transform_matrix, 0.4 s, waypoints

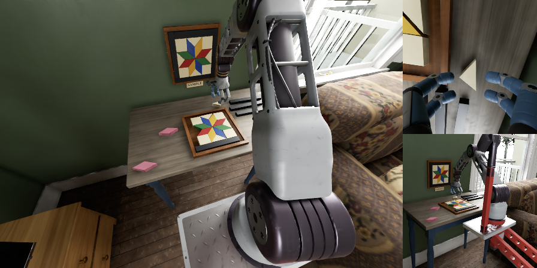R 939 -143 47, 0 1 -100, 99 15 0, 51, tips 19 -34 133, 18 34 133, -18 34 133, -18 -34 133. Camera 305 167 541, 62 -19 -76, -29 -96 0
matrix: -0.154 0.988 -0.002 0.939 0.988 0.154 0.007 -0.143 0.007 -0.001 -1.000 0.047; gripper: 0.051; thumb: 0.019 -0.034 0.133; index: 0.018 0.034 0.133; middle: -0.018 0.034 0.133; ring: -0.018 -0.034 0.133

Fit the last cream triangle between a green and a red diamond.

matrix: -0.156 0.988 -0.001 0.939 0.988 0.156 0.006 -0.143 0.006 0.000 -1.000 0.044; gripper: 0.047; thumb: 0.019 -0.030 0.130; index: 0.018 0.031 0.130; middle: -0.018 0.031 0.130; ring: -0.018 -0.031 0.130
